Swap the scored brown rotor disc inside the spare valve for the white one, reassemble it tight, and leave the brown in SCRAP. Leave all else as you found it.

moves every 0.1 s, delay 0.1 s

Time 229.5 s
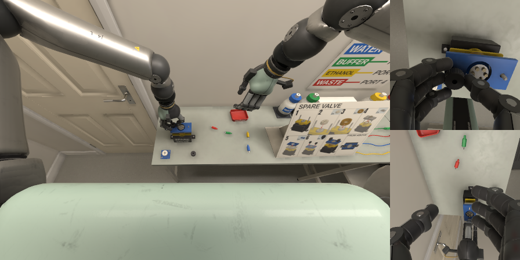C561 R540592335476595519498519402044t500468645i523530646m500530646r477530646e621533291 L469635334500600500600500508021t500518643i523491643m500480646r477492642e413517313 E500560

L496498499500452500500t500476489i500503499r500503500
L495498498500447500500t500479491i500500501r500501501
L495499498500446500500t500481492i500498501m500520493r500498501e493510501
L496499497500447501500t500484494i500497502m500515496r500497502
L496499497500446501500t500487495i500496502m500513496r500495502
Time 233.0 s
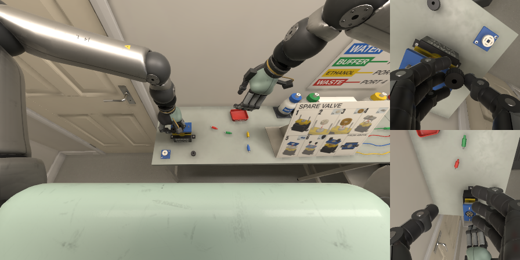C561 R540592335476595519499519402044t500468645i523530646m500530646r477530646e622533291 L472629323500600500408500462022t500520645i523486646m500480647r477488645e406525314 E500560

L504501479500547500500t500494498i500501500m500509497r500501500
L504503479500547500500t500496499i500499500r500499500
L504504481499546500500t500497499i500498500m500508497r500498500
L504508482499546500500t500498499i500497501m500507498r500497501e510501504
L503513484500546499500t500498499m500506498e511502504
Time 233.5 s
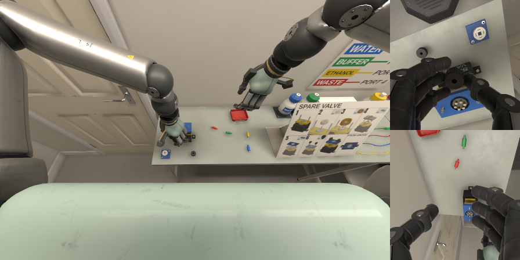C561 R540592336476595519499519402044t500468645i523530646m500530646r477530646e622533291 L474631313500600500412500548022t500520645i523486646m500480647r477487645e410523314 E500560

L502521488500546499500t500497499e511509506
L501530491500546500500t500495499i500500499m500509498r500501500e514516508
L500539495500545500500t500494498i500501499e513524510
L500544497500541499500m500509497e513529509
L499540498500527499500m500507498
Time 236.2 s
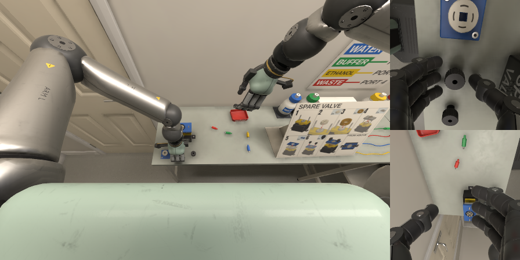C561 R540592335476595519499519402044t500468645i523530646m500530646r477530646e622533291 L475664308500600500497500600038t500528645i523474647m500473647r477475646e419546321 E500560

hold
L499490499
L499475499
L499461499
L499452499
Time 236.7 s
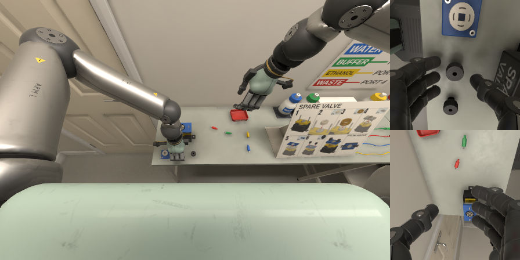C561 R540592335476595519499519402044t500468645i523530646m500530646r477530646e622533291 L475657308500600500498500600040t500530645i523473647m500472647r477473646e418543320 E500560

L500449503t500504500i500495500m500496500r500495500
L500450510t500507500i500492500m500493500r500492500e493462489
L501461524499500501500t500510500i500489500m500490500r500489500
L504479539498500501500t500512500i500489500m500489500r500489500
L506493548498500500500t500509500
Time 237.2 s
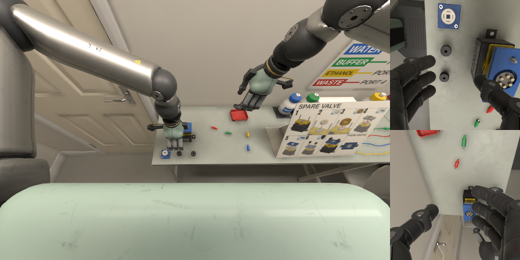C561 R540592336476595519499520402044t500468645i523530646m500530646r477530646e622533291 L476633316500600500498500600054t500536645i523464647m500465647r477464646e413524316 E500560

L505501548
L503509536499500500500
L501517517e509509505
L499520503t500496500i500504500m500504500r500504500
L499517499t500492500i500507500m500507500r500507500
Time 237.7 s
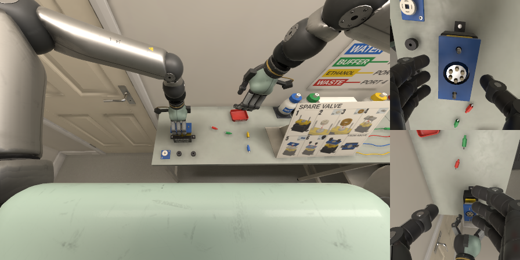C561 R540592335476595519499519402044t500468645i523530646m500530646r477530646e622533290 L478637334500600497498503600067t500543645i523459647m500459647r477459646e417526317 E500560

L499512499t500489500i500510500m500510500r500510500
Lt500498500i500501500m500501500r500501500
Lt500494499i500502499m500503499r500502500
Lt500490498i500504499m500504499r500504499
Lt500487497i500506499m500506499r500506499
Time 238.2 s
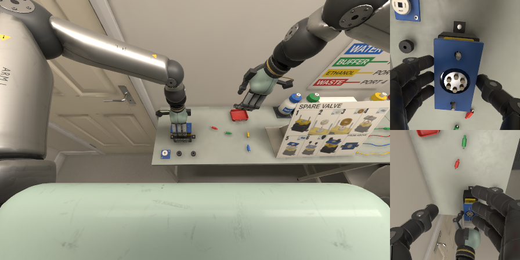C561 R540592335476595519499519402044t500468645i523530646m500530646r477530646e622533291 L478641334500600497498503600052t500535644i523466646m500466646r477466646e418530318 E500560

Lt500489498
Lt500487498i500507499m500508499r500507499
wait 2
L499496498
L499493499
L499491499
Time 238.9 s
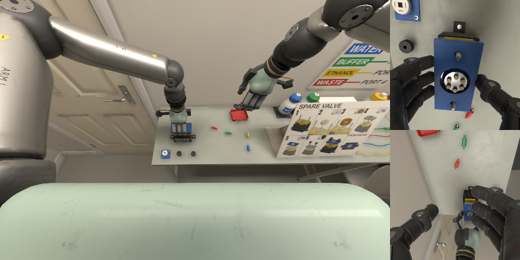C561 R540592335476595519499519402044t500468645i523530646m500530646r477530646e622533291 L478641334500600497498503600050t500535645i523467646m500467646r477467646e418529318 E500560

L500489498
L500485495
L501482490
L504487477
L508495464
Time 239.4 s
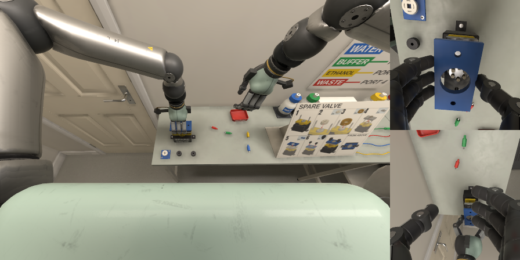C561 R540592335476595519499519402044t500468645i523530646m500530646r477530646e622533291 L479634333500600497498503600050t500535645i523467646m500467646r477467646e417525317 E500560

L510500456e508500502
L511505454e512503504
L509519461e515514507
L506533473e516525509
L503540486e512530509
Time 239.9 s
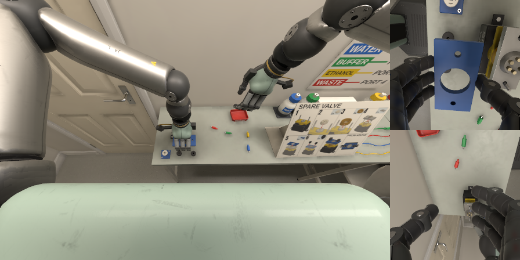C561 R540592336476595519499519402044t500468645i523530646m500530646r477530646e622533291 L484637312500600498498502600050t500535645i523467646m500467646r477467646e421527319 E500560

L500541495e508530507
L498534498
L498524499
L499515499
L499510498
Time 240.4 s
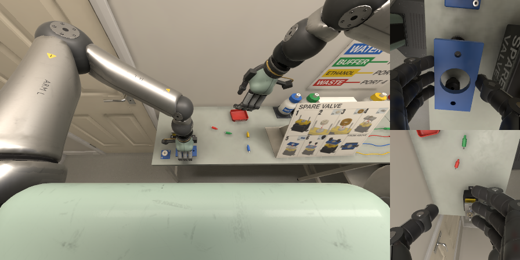C561 R540592335476595519499519402044t500468645i523530646m500530646r477530646e622533291 L485656308500600497498503600050t500535645i523467646m500467646r477467646e427542322 E500560

L500508499
L499507499
L499504499
hold
hold
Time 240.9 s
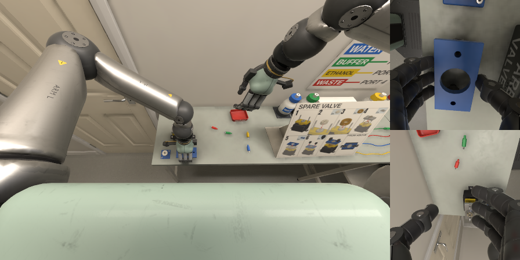C561 R540592335476595519498519402044t500468645i523530646m500530646r477530646e622533291 L485661308500600497498503600050t500535645i523467646m500467646r477467646e427545322 E500560

hold
Lt500490499i500505500m500505500r500505500
Lt500497500i500502500m500502500r500502500
Lt500501500i500499500m500500499r500499500
Lm500499500
Lt500501500i500499500m500499500r500499500
Li500499500m500499500r500499500
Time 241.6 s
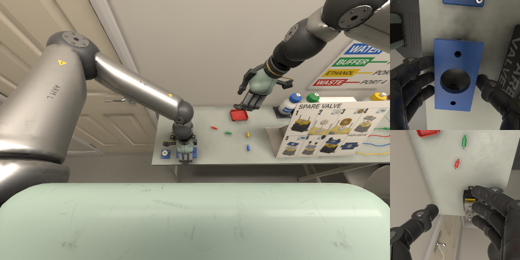C561 R540592335476595519499519402044t500468645i523530646m500530646r477530646e622533291 L485661308500600497498503600054t500537645i523465646m500465646r477465646e427545322 E500560

Lt500503500i500497500m500497500r500497500
Lt500507500i500494500m500494500r500494500
Lt500507500i500494500m500494500r500494500
Lt500505500
hold
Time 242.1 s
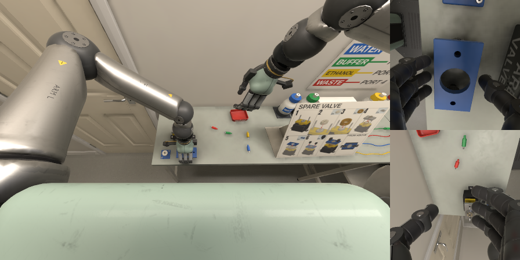C561 R540592335476595519499519402044t500468645i523530646m500530646r477530646e622533291 L485661308500600497498503600065t500542645i523460646m500460646r477460646e427545322 E500560

Lt500501500
L499497499i500499500m500499500
L499483499
L499467499
L499456499e493467495
L498451501t500498500i500502500m500502500r500502500e489464493
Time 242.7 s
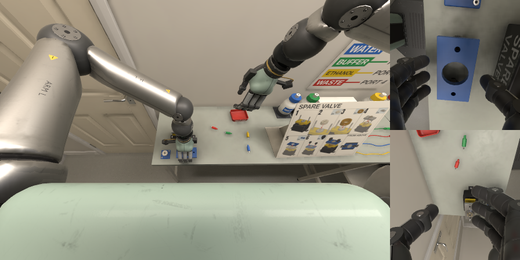C561 R540592335476595519499519402044t500468645i523530646m500530646r477530646e622533291 L485654308500600497498503600067t500543645i523459646m500458646r477459646e426540321 E500560

L496453510i500501500m500501500r500501500e486466491
L493460522t500491499i500505500m500505500r500505500e484471490
L490475536t500497500i500503500m500503500r500502500e485483492
L488492545t500494499i500504500m500504500r500504500e489495496
L487504545t500501500i500500501m500501500r500500501
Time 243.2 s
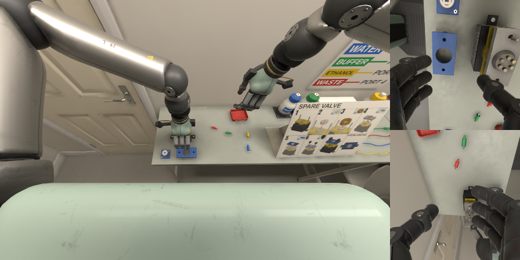C561 R540592336476595519499519402044t500468645i523530646m500530646r477530646e621533291 L482632318500600498498502600059t500538645i523462646m500462646r477462646e418524317 E500560

L489511539
L494518522i500499500m500499500r500499500
L497521506t500498500i500502499m500502500r500502499
L499519499t500494500i500506499m500505500r500506499
L499515498t500491500i500509500m500509500r500509500
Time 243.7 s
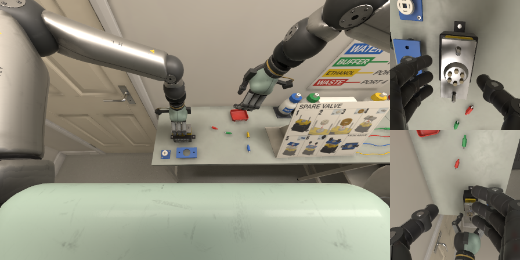C561 R540592335476595519499519402044t500468645i523530646m500530646r477530646e622533291 L478639334500600497498503600058t500539645i523462647m500463646r477463647e417529318 E500560

L499508499t500490500i500511500m500511500r500511500
Lt500497500i500501500m500501500r500501500
Lt500492498i500502499m500502499r500501499
Lt500484495i500505498m500506498r500505498
Lt500480494i500509498m500509498r500509498
hold
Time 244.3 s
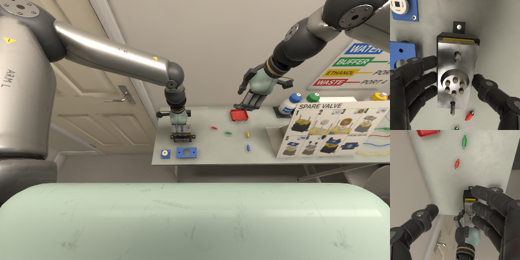C561 R540592335476595519499519402044t500468645i523530646m500530646r477530646e622533291 L478643335500600497498503600042t500530644i523471646m500471646r477470646e418531319 E500560

Lt500480494i500511498m500511498r500511498
hold
Lm500511498
L499495498
L499492498
L500488498
L500485499
L499480501
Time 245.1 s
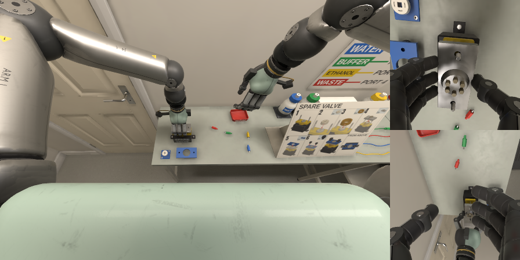C561 R540592335476595519499519402044t500468645i523530646m500530646r477530646e622533290 L478641334500600497498503600041t500530644i523472646m500472646r477471646e418530318 E500560

L499476507
L499483522e505488498
L499492538
L499498548
L499503549
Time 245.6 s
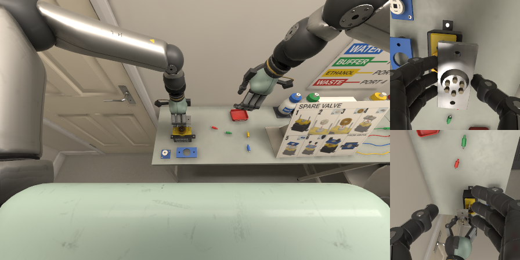C561 R540591336476595519499520402044t500468645i523530646m500530646r477530646e622533291 L478633344500600497498503600041t500529644i523471646m500471646r477471646e419525318 E500560

L499519540
L499536525
L498546510
L499546501
L499540498
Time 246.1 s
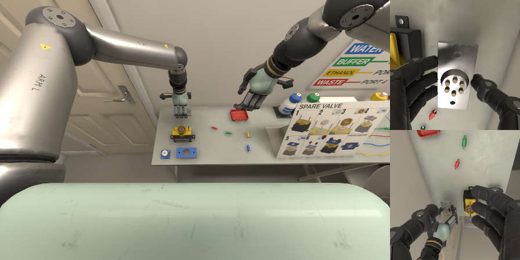C561 R540592335476595519498519402044t500468645i523530646m500530646r477530646e621533290 L477647362500600497498503600041t500529644i523471646m500471646r477471646e429537321 E500560

L499531498e505528502
L500519498e503520501
L499512498e503513501
L499508499
L499506498
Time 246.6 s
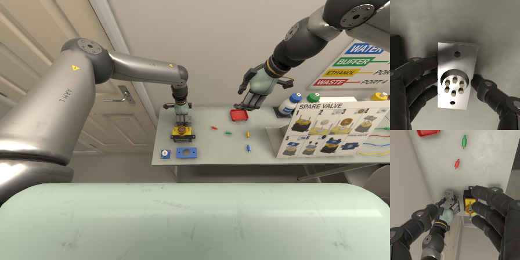C561 R540592335476595519498519402044t500468645i523530646m500530646r477530646e622533290 L478663362500600497498503600041t500529644i523471646m500471646r477471646e431549322 E500560

L499502498
L499500498
hold
hold
L499501498t500490498i500506499m500506499r500505499
Lt500499500i500501500m500501500r500501500
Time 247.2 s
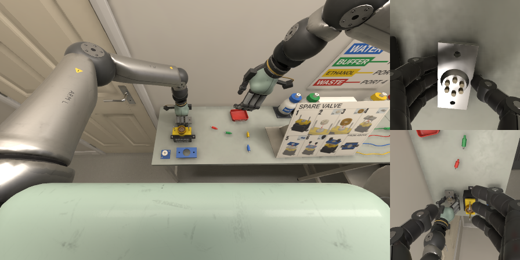C561 R540592335476595519499519402044t500468645i523530646m500530646r477530646e622533291 L478665362500600498498502600041t500529644i523471646m500471646r477471646e432551323 E500560

Lt500501500i500499500m500499500r500499500
L499501499t500501500
Lt500501500i500499500m500499500r500499500
Lt500502500
Lt500507501i500496500m500495500r500496500
Lt500511501i500492500m500492500r500492500
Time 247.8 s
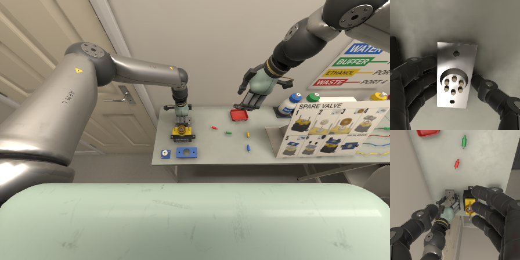C561 R540592335476595519499519402044t500468645i523530646m500530646r477530646e622533291 L478665363500600498498502600044t500530644i523468647m500468647r477468646e432551323 E500560

Lt500513501i500493500r500493500
Lt500513501i500496500m500497500r500497500
Lt500510501i500499500
Lt500508501
L498493499
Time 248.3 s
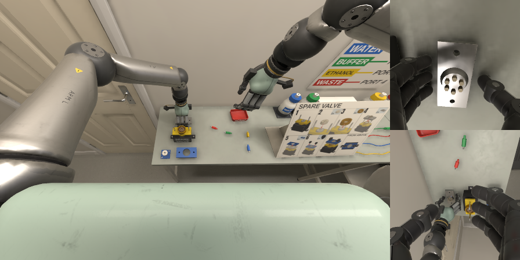C561 R540592335476595519499519402044t500468645i523530646m500530646r477530646e621533291 L478665363500600498498502600062t500541645i523462647m500462647r477462646e432551323 E500560

L498479499
L499464499t500498500
L499453499t500495500
L499450497t500494500
L499449495
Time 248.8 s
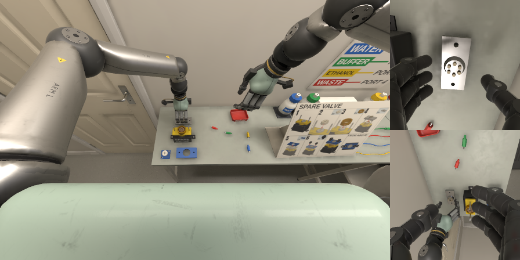C561 R540592335476595519499519402044t500468645i523530646m500530646r477530646e622533290 L478652362500600498498502600065t500544645i523462647m500462647r477462646e428542322 E500560

L499457485t500499500i500501500m500501500
L499469469t500499499r500501500e485477493
L499482457t500495499i500503500m500503500r500503500e482483493
L499493451t500499500i500501500m500501500r500501500
L499506454
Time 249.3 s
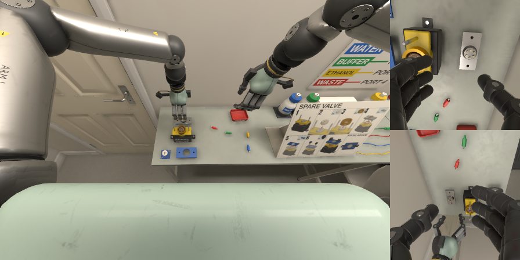C561 R540592335476595519499519402044t500468645i523530646m500530646r477530646e622533291 L478632350500600498498502600059t500539645i523463647m500463647r477463646e420528318 E500560

L500520463t500501500i500499500m500499500r500499500
L500527477
L499526490
L499521497t500496500i500504500m500504500r500504500
L500516499t500493500i500507500m500508500r500507500
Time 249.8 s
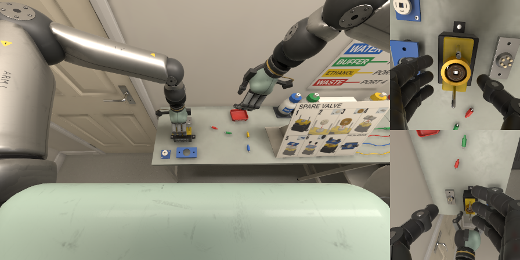C561 R540592336476595519499519402044t500468645i523530646m500530646r477530646e622533291 L478642335500600497498503600059t500539645i523463647m500463647r477463646e416534319 E500560

L500510498t500490500i500510500m500511500r500510500
L499504498t500498500i500501500m500501500r500501500
Lt500495499i500503499m500502499r500503499
Lt500492498i500503499m500503499r500503499
Lt500489498i500506499m500506499r500505499
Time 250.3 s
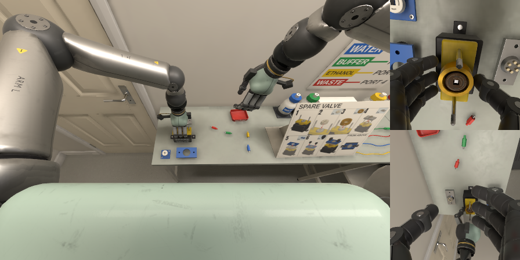C561 R540592335476595519499519402044t500468645i523530646m500530646r477530646e622533291 L478647334500600497498503600046t500533645i523470647m500470647r477470646e417537320 E500560

Lt500490498
Lt500490498i500504500m500507499r500504500
Lt500490498i500503500m500508499r500504500
Lt500490498i500503500
L499497498t500489498m500509499
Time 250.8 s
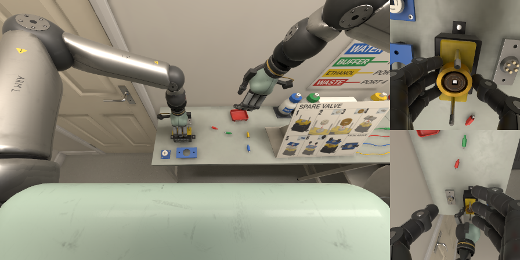C561 R540592335476595519499519402044t500468645i523530646m500530646r477530646e622533291 L478647334500600497498503600041t500530645i523476646m500471647r477476646e417537319 E500560

L499494498r500501500
L499491498m500509498
L499489497m500510498r500502500
L500484498t500490497i500502499m500513497r500504499
L500478499e499485497
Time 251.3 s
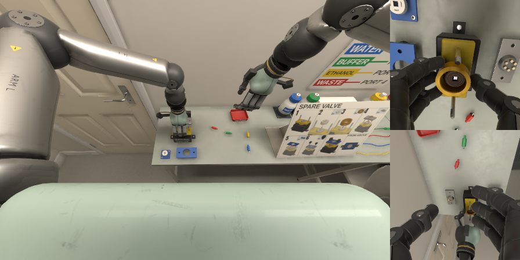C561 R540592335476595519499519402044t500468645i523530646m500530646r477530646e622533291 L478644334500600497498502600041t500528645i523478646m500469647r477477646e416535319 E500560

L497476502e497483496
L491478507
R490499498e493494506 L483484516
R475499498500500499500e482484515 L474493526
R460499498499500498500e470473523 L466498533
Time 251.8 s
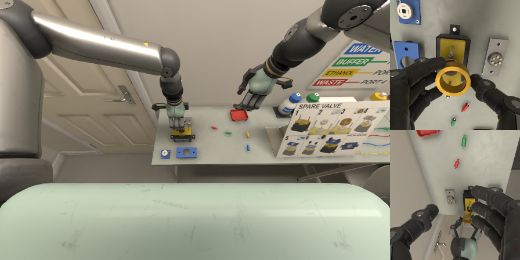C561 R538592335476595519498519402044t500468645i523530646m500530646r477530646e620532292 L474633338500600497498503600041t500528645i523480645m500469647r477477646e412528317 E500560

R450499498498500498500e461466525 L463500536
R446499497498500498500e454462523 L462501537
R447498495499499498500e450463519 L464504536
R448498495499499498500e447473520 L471515530
R448499496e447486521 L482532519
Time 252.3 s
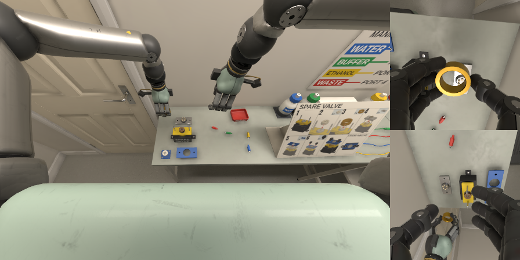C561 R513592334480597517500517401044t500468645i523530646m500530646r477530646e599513303 L456634358500600497498503600041t500528645i523480645m500469647r477477646e407529314 E500560

R449503497498500499500e446494520 L491544509
R450508498497500497500 L497548502
R454519499496499495500 L500543499e505536505
R463532500494499494500 L501533498
R475541501493500493500 L500522498
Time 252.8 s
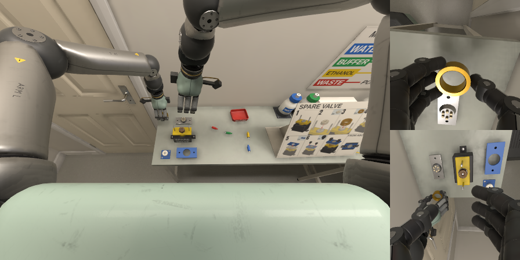C561 R486596333486598511501512401044t500468645i523530646m500530646r477530646e567509313 L450655364500600497498503600041t500528645i523480645m500469647r477477646e410543318 E500560

R488546503493500493500e461523513 L502512499
R497550503493500494500e469526511 L502509498
R501551502495500495500 L502508498
R502547500497500497500 L501506498
R501538499 L501501499
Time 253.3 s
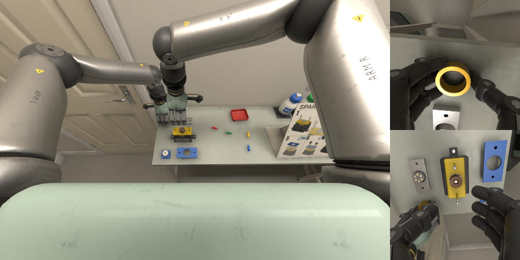C561 R479619334498600499502499400044t500468645i523530646m500530646r477530646e547524319 L450665364500600497498503600041t500528645i523480645m500469647r477477646e412550318 E500560

R501526499
R501510500501500500500
Lt500491498m500514496r500503499
R501498499
hold
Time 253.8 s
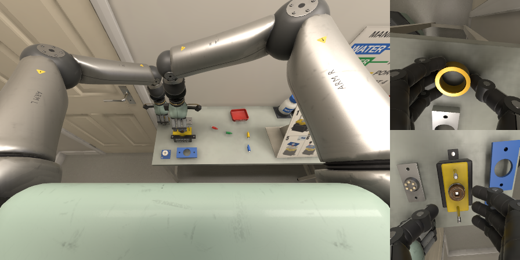C561 R479634335500600497502497400044t500468645i523530646m500530646r477530646e544531321 L450665364500600498498502600040t500527644i523480645m500469647r477477646e411550318 E500560

hold
hold
R502499499
hold
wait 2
R501510497 L501501498t500496499m500507499r500501500
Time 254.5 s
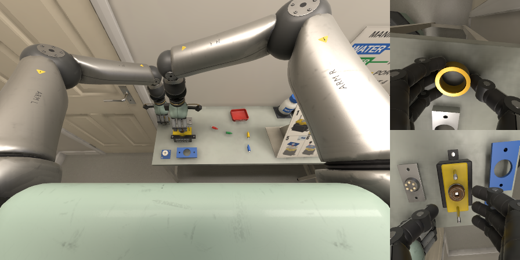C561 R479634335500600497502497400044t500468645i523530646m500530646r477530646e545531321 L450665364500600498498502600040t500527644i523480645m500469647r477477645e411550319 E500560

R501521496 Lt500501500m500501500r500501500
R501523496 Li500499500m500499500r500499500
R502518497t500501500i500498500m500498500r500498500
R502515498t500505500i500495500m500495500r500495500 Lt500501500i500498500m500499500r500499500
R501512499t500508500i500492500m500492500r500492500 Lt500502500i500498500r500499500
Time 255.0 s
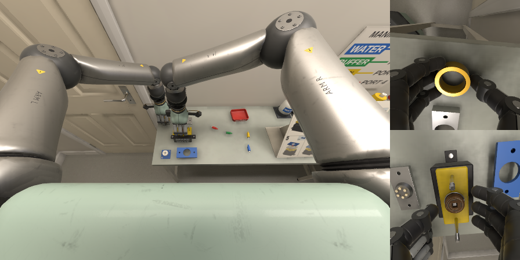C561 R479644333500600497502497400043t500469645i523529646m500529646r477529646e544537322 L450665364500600498498502600043t500528644i523479645m500467647r477476646e411550318 E500560

R501506499t500511500i500490500m500490500r500490500 Lt500506500i500494500m500496500r500494500
Rt500502500i500499500m500499500r500499500 Lt500512500i500488501m500492499r500487500
Rt500505499i500497499m500497499r500497499 Lt500515501i500487501m500490499r500487500
Rt500499500i500498500m500499500r500498500 Lt500514501i500490501m500494499r500492500
Rt500501500i500499500m500499500r500499500 Lt500512501m500499500r500497501
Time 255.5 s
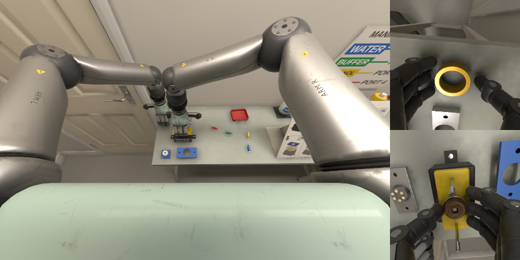C561 R479646333500600497502497400028t500477644i523522646m500522646r477522646e543539322 L450665364500600498498502600060t500537644i523467646m500459646r477464646e411550318 E500560

R501500499t500503499i500499500m500499500r500499500 Lt500509501i500497501m500503501
Rt500507498i500498499m500497499r500498499 Lm500504501
Rt500508498i500497499m500496499r500497499
R500499499t500505499i500498500m500497499r500498500 L500498499t500503501m500502500
R500496498m500496499 L500486498t500501501
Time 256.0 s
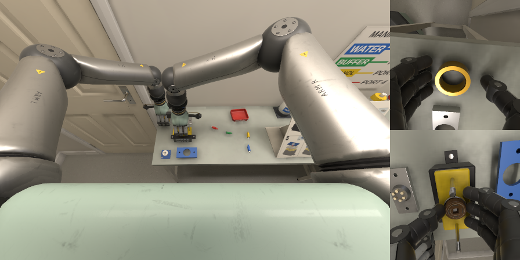C561 R479646334500600497502497400025t500479644i523519646m500522646r477519646e543539322 L450665364500600498498502600065t500544645i523462647m500462647r477462647e411550318 E500560

R501492498 L500471495t500501500i500502500m500502500r500502500
R501488498t500505499i500499500m500495499r500499500 L499465482t500494500i500505500m500505500r500505500
R501485498 L497468467t500491500i500505500m500505500r500505500
R500479498m500494499 L495478457t500489500i500505500m500505500r500505500
R501471499i500499500m500493499r500499500e502481497 L496486452t500497500i500501500m500501500r500501500
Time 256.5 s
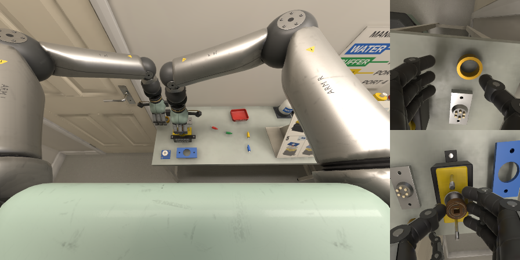C561 R479641333500600497502497400025t500480644i523518646m500523647r477518646e544536322 L449651354500600498498502600057t500540646i523467647m500466647r477467647e403541315 E500560

R503465500t500505499 L498492449t500497499i500504499m500504499r500504499
R506463502500503500500i500498500m500492498r500498500 L502495449i500502500m500502500r500502500
R520468507501510500500t500506499 L507499449t500495500i500502500m500502500
R535475513503516500500m500491498 L510503451t500498500m500501500
R545487517504521500500 L514506453t500494499i500503499m500503499r500503499e502506502
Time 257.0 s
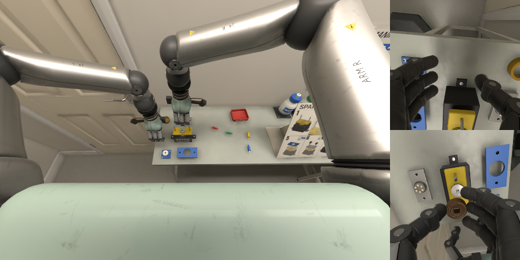C561 R485624336500600499492499400025t500480644i523516646m500523647r477516646e551525320 L451649327500600498498502600048t500535645i523470647m500469647r477470647e392539309 E500560

R548496519504523500500t500507498i500498500m500490498r500498500 L516508456t500498500i500501500m500501500r500501500e506508505
R549501519504524500500m500490497 L514509462t500498500i500501500m500501500r500501500e507509506
R548501519504524500500m500489497e536495493 L510507469i500499500m500499500r500499500e508508505
R547500519504523501500m500490497e533490490 L505503482i500499500r500499500
R547499519505523502500m500491498e535495489
